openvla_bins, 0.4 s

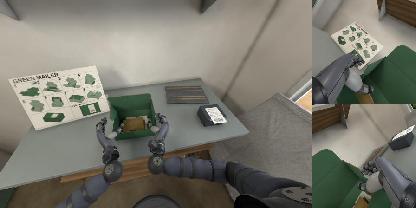R -13 73 594, -51 -53 67, 84 -47 27, 32, tips 15 24 124, 21 70 125, 4 70 125, -13 71 122, -28 73 109. L -216 95 572, 22 -61 76, 96 26 -7, 80, tips 15 0 124, 21 -94 125, 4 -94 125, -12 -94 121, -28 -96 106. Base. Camera 1425, 0 -71 -71

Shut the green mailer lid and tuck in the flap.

128 138 101 126 138 113 83 128 128 128 128 128 128 128 128 128 128 128 128 128 128 128 110 140 108 128 130 143 213 128 128 128 128 128 128 128 128 128 128 128 128 128 128 128 128 128 128
